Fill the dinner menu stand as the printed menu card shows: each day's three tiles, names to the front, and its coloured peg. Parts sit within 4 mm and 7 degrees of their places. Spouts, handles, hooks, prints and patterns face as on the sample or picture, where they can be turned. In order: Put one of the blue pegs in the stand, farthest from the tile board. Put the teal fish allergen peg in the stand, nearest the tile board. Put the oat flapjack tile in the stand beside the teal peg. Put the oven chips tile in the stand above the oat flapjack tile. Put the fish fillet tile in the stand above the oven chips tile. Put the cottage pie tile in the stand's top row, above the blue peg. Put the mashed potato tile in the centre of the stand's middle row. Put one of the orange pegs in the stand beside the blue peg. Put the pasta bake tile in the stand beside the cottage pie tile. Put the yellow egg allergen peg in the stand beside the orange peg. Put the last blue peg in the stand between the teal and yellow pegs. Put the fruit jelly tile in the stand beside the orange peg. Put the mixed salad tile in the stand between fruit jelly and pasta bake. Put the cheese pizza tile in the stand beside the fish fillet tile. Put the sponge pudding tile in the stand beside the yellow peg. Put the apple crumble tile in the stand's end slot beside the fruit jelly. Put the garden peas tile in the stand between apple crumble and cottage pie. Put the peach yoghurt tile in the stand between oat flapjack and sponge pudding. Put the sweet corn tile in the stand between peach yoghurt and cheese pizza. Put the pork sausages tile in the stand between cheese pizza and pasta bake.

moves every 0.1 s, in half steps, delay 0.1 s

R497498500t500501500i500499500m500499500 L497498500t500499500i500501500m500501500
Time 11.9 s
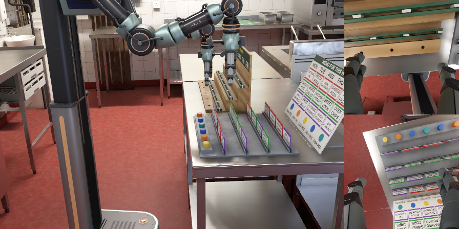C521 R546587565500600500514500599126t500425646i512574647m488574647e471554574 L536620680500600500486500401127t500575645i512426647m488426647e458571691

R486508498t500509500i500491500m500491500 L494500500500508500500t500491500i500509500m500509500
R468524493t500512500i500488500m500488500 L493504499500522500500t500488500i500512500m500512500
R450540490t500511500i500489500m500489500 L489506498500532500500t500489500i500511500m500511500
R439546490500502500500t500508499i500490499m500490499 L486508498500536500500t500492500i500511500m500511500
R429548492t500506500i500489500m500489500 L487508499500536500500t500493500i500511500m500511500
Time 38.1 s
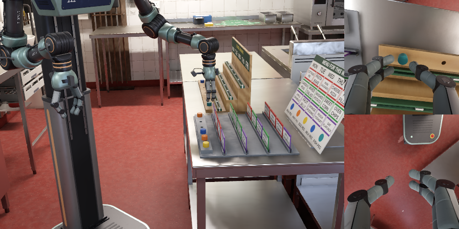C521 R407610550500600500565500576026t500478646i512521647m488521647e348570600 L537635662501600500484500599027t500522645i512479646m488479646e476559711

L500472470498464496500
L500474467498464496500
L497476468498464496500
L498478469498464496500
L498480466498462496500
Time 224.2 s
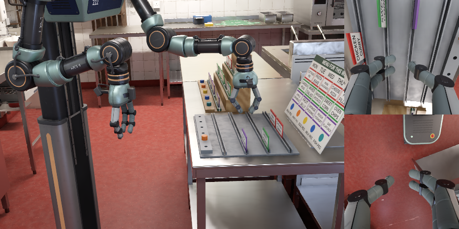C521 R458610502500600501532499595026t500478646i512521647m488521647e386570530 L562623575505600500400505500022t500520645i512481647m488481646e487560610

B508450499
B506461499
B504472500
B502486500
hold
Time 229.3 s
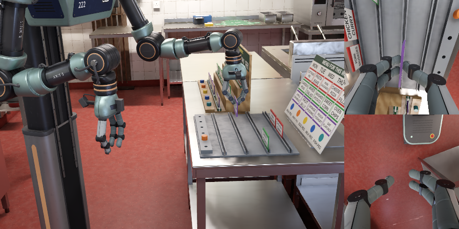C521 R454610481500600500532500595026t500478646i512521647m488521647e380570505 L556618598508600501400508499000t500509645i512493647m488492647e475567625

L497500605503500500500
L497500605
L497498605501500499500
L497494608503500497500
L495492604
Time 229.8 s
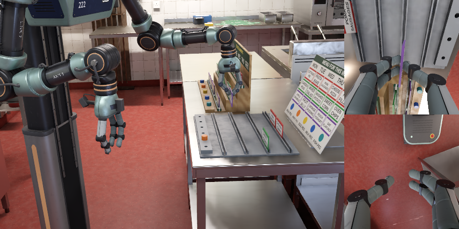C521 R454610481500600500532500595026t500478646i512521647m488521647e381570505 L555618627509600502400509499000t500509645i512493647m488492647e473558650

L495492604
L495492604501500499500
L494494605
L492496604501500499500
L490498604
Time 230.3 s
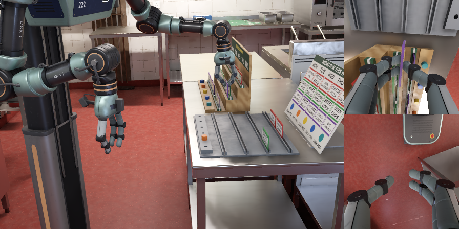C521 R454610481500600500532500595026t500478646i512521647m488521647e381570505 L554617655510599503400510500000t500509645i512493647m488492647e471543669

L485504603504500498500
L482514597
L478526590
L476538578
L474546552503500500500
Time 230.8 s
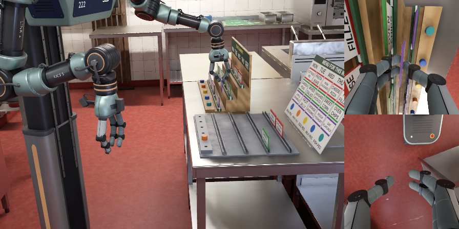C521 R454610481500600500532500595026t500478646i512521647m488521647e381570505 L550622682511599505401511500000t500509645i512493647m488492647e470535675

L476548530
L481538512
L489522501501500499500
L493508499
L496500499
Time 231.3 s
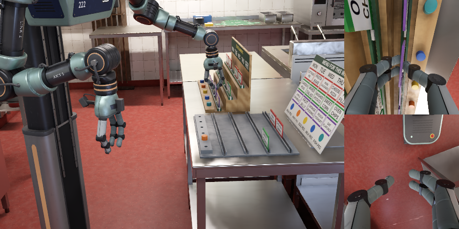C521 R454610481500600500532500595026t500478646i512521647m488521647e381570505 L546632688511599506401511500000t500509645i512493647m488492647e469540673

hold
hold
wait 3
L497496497
hold
hold
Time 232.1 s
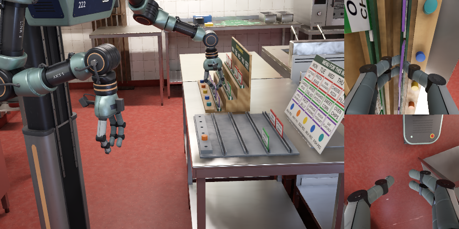C521 R454610481500600500532500595026t500478646i512521647m488521647e381570505 L546632688511599506401511500000t500509645i512493647m488492647e468539673

L501498499500496503500
L503500497502492504500
L503506494502494504500
L498512493500498503500
L497512497494498500500
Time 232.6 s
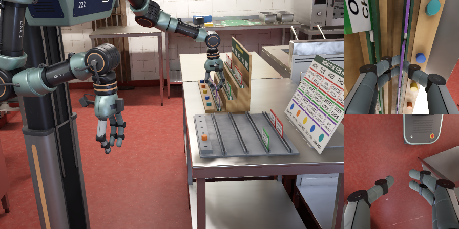C521 R454610481500600500532500595026t500478646i512521647m488521647e381570505 L547633687508599507400508496000t500509645i512493647m488492647e471542670

L496510504493496499500
L497508506491490498500
L497506503493486499500
hold
L499498499t500491496m500509496
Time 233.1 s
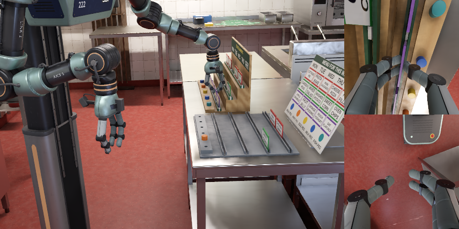C521 R454610481500600500532500595026t500478646i512521647m488521647e381570505 L547636688508600501401508488000t500509645i512493647m488491647e473543668

L499496499500500500500
hold
Lt500493497i500505498m500507497
L497498500500498500500t500498499i500502499m500502499
L497500500500496500500t500501500i500499500m500499500
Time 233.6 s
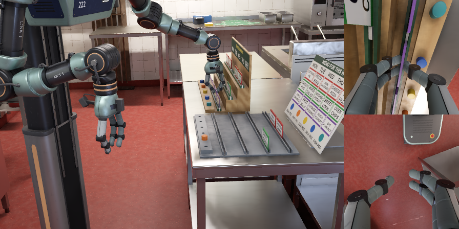C521 R454610481500600500532500595026t500478646i512521647m488521647e381570505 L547636688508600501401508488000t500509645i512493647m488491647e473543668

L497500500500496500500t500502500i500498500m500498500
Lt500503500i500496500m500497500
L499498499500498500500t500503500i500496500m500497500
Li500496500
L497496497i500497500m500499500
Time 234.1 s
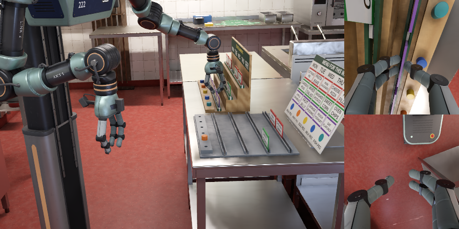C521 R454610481500600500532500595026t500478646i512521647m488521647e381570505 L547637688507600501401508485008t500513646i512489647m488487647e473544668

hold
Li500498500
hold
L497492500t500507500i500492500m500494500
L497480500i500490500
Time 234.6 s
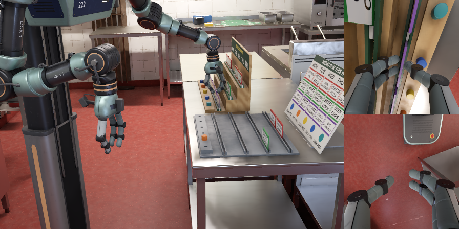C521 R454610481500600500532500595026t500478646i512521647m488521647e381570505 L547636688508600501401508485012t500515646i512486646m488486647e473543668

L496466499i500493500
L495454493500500497500i500498500
L496446480
L499444453500502497500
L501448428500504497500i500501500
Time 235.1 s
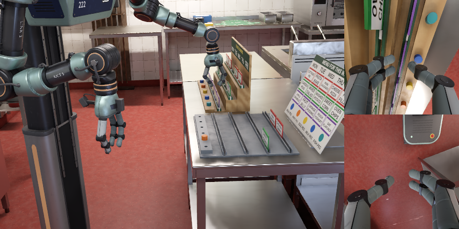C521 R454610481500600500532500595026t500478646i512521647m488521647e381570505 L547625684509600502401509486023t500520646i512480646m488481647e468534677

L502454408500504494500
L506464398
L508476396498502496500
L510484393500504494500
L510490396
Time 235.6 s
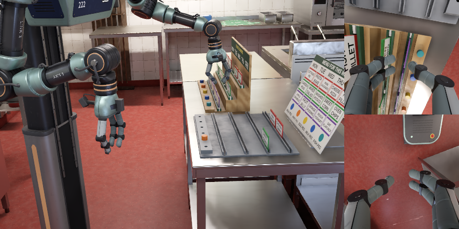C521 R454610481500600500532500595026t500478646i512521647m488521647e381570505 L549617657514599501402514489023t500520646i512481646m488481647e467536676

L513496393501502496500
L513504396500502494500
L514510392500504494500
L514510394
L513510396500504497500
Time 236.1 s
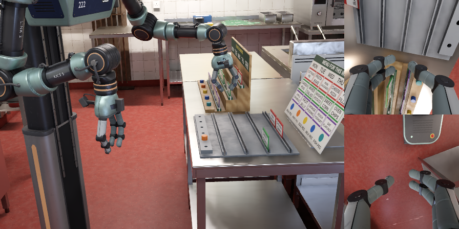C521 R454610481500600500532500595026t500478646i512521647m488521647e381570505 L553618629517598501402517491023t500520646i512481646m488481647e468558654

L512510395501504496500
L512506392501502496500
L513502393500502494500
L513500396
L513500396500504497500
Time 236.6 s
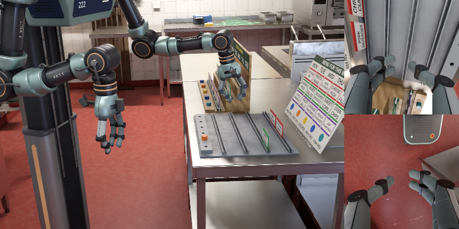C521 R454610481500600500532500595026t500478646i512521647m488521647e381570505 L557620601521598501402521493023t500520646i512481646m488481647e470569625

L516500396501504496500
L519504399501504496500
L522506398
L526508400500502497500
L531510404498502496500
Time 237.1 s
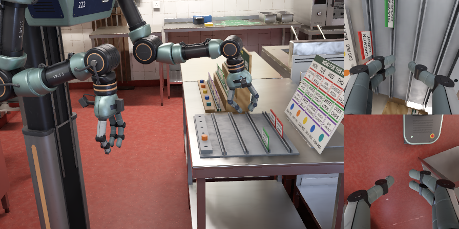C521 R454610481500600500532500595026t500478646i512521647m488521647e381570505 L564622572523597501403523497023t500520646i512481646m488481647e475567599

L532514408498504496500
L536518419
L537522442500502497500
L532520462500502497500
L522516482
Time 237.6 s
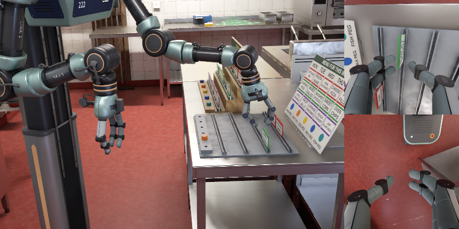C521 R454610481500600500532500595026t500478646i512521647m488521647e380570505 L573627554525597501403525499023t500520646i512481646m488481647e485559587

L512508495
L504502501499500499500
hold
hold
L499498501
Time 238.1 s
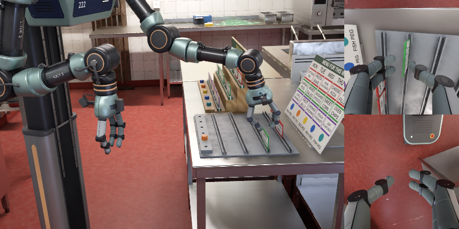C521 R454610481500600500532500595026t500478646i512521647m488521647e380570505 L576629552526597500403526499023t500520646i512481646m488481647e490556585

L499506501t500495500i500505500m500506500
L497520503
L497530503t500495500i500505500m500506500
L500530503t500495500i500505500m500506500
L499522501t500495500i500505500m500506500
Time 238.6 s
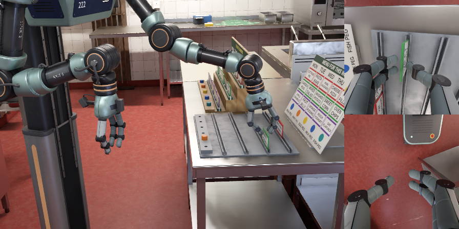C521 R454610481500600500532500595026t500478646i512521647m488521647e380570505 L576634552526597500403526499012t500515646i512486646m488487647e491555585

L497512503t500495500i500505500m500506499
L499502501t500495500i500505500m500506499
L499496501t500497500i500505500m500502500
L497490500t500500499i500505500m500501500
L497478500t500495498i500502499m500504498
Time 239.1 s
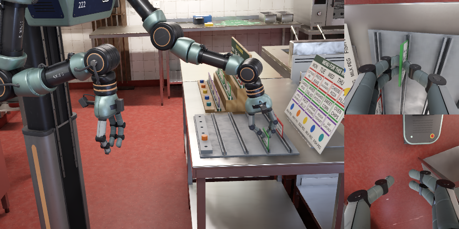C521 R454610481500600500532500595026t500478646i512521647m488521647e380570505 L576636553526597500403526499003t500511646i512492647m488492648e492554585

L499466504t500491496i500504497m500507497
L496454513t500488495i500505497m500509496
L493446532i500506497
L490442559501500501500i500507497
L487448583
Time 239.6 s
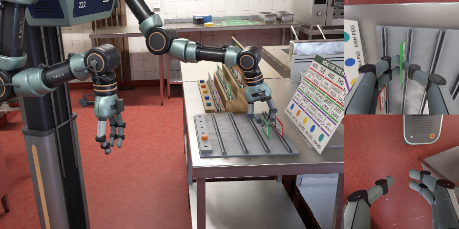C521 R454610481500600501532499595026t500478646i512521647m488521647e380570505 L575624559526597500403526499000t500509645i512492646m488493647e486560589

L486454596
L484460604501500501500
L484464604
L484470604501500501500
L483474606
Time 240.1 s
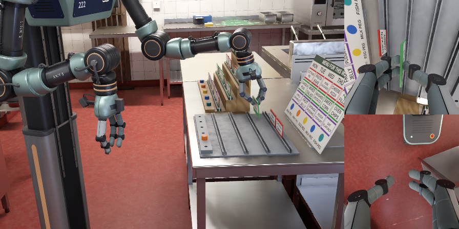C521 R454610481500600500532500595026t500478646i512521647m488521647e380570505 L571614586525597501403525500000t500509645i512492646m488493647e481566610

L483476606501500501500
L483478606503500503500
L484480607
L486484606
L490484607501498501500
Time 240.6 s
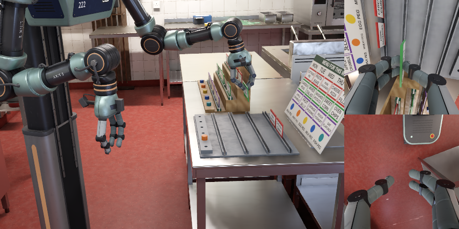C521 R454610481500600500532500595026t500478646i512521647m488521647e380570505 L567609612524597502403524500000t500509645i512492646m488493647e479564632

L493482607503498503500
L496482609503500503500
L497484608
L497486611500500503500
L496486609502500504500
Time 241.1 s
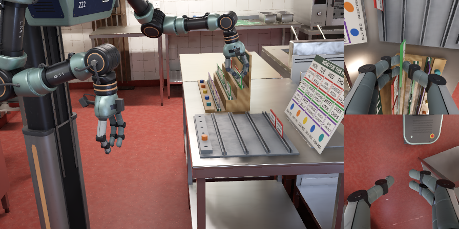C521 R454610481500600500532500595026t500478646i512521647m488521647e381570505 L566605644522598504402522500000t500509645i512492646m488493647e476547662

L495486606
L493488607501500501500
L487492604503498503500
L481500604
L478512596501500501500
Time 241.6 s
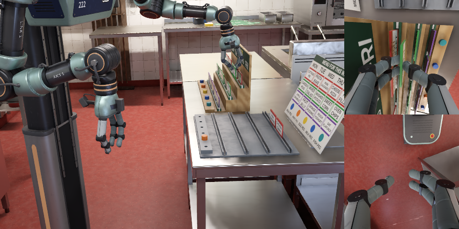C521 R454610481500600500532500595026t500478646i512521647m488521647e381570505 L564603673519598506402519500000t500509645i512492646m488493647e475530676

L477528582503500503500
L479542559503500503500
L480554534
L484550518501500501500
L489536506
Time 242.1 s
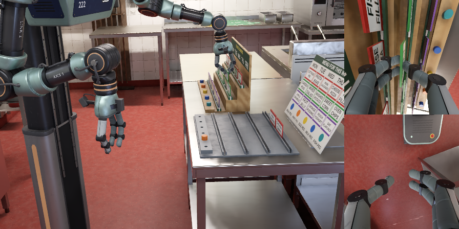C521 R454610481500600500532500595026t500478646i512521647m488521647e381570505 L559615688517598507401517500000t500509645i512492646m488493647e474533675

L493520499501500501500
hold
L496498499
hold
hold
hold
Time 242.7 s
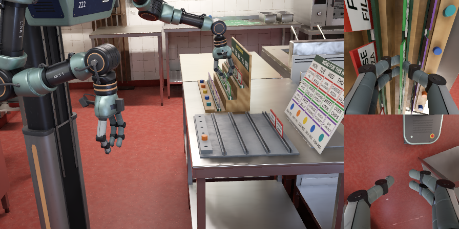C521 R454610481500600500532500595026t500478646i512521647m488521647e381570505 L558618688516598507401516500000t500509645i512492646m488493647e474535674

L499496499497502503500
L497498497494506503500
hold
L497502497
L497506497
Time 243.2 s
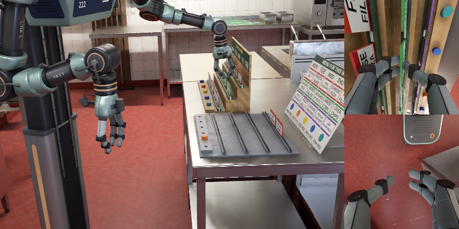C521 R454610481500600500532500595026t500478646i512521647m488521647e381570505 L558619688515599504401515502000t500509645i512492646m488493647e475536673

L497510494499500499500
L498512496495498493500
L499512501492496488500
L497508506492492488500
L499506504494488489500
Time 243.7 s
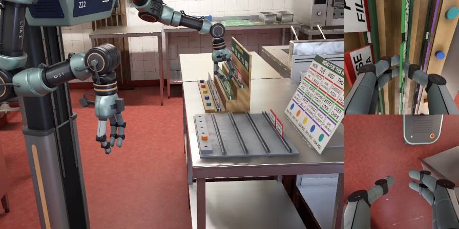C521 R454610481500600500532500595026t500478646i512521647m488521647e381570505 L559622688521598500402521498000t500509645i512492646m488493647e473536673

L499502501495490493500
hold
hold
L499496499
Lt500493497i500505498m500507497
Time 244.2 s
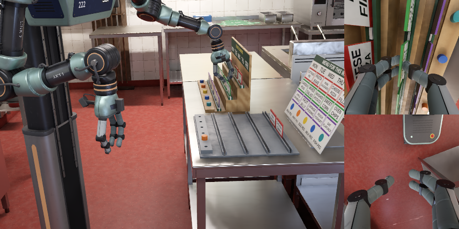C521 R454610481500600500532500595026t500478646i512521647m488521647e381570505 L559623688524597499403524494000t500509645i512493646m488492647e472536674

L499498499t500498499i500502499m500502499
L499500499500496500500t500501500i500499500m500499500
Lt500502500i500498500m500498500
Lt500503500i500496500m500497500
L496498499501498499500t500503500m500497500
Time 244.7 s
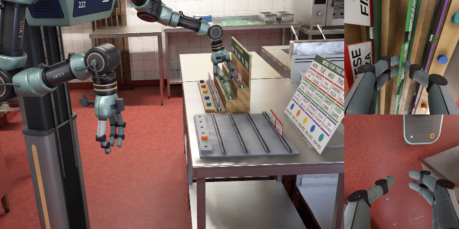C521 R454610481500600500532500595026t500478646i512521647m488521647e381570505 L559623688524597500403524492005t500512646i512491646m488490647e472537673

Lm500497500
hold
L499496499i500499500m500499499
hold
L499496499t500502500i500497501m500498500
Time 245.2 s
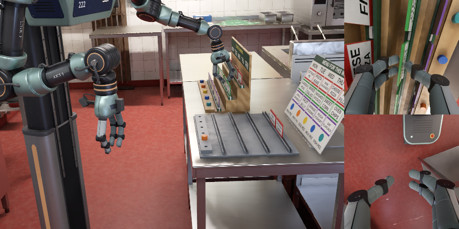C521 R454610481500600500532500595026t500478646i512521647m488521647e381570505 L559623688525597500403524491010t500514646i512488646m488487647e472536674

L499488499t500506500i500493500m500494500
L496476499t500506500
L496464496
L494456492
L493454472500502497500
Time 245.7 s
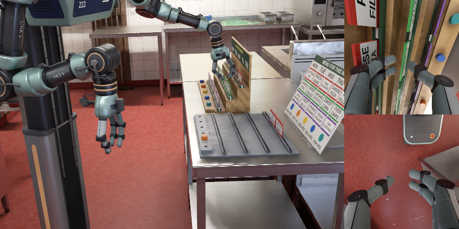C521 R454610481500600500532500595026t500478646i512521647m488521647e381570505 L559617688525597500403525491022t500520646i512481646m488482647e471530678

L489456447
L486460420501502496500
L489468404501502496500
L495480398498502496500
L503490395498502496500
